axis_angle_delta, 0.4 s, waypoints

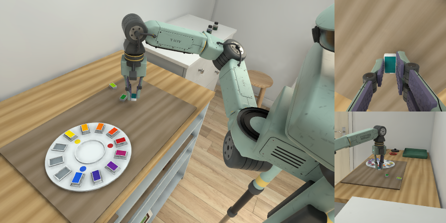R 667 -23 76, 0 0 -100, 78 62 0, 19. Base. Camera 274 431 543, 34 -66 -67, -82 -55 12

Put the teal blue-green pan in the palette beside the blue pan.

position: -2.0 15.8 1.5; rotation: 0.00 0.00 -1.00 17.3; gripper: 1.3
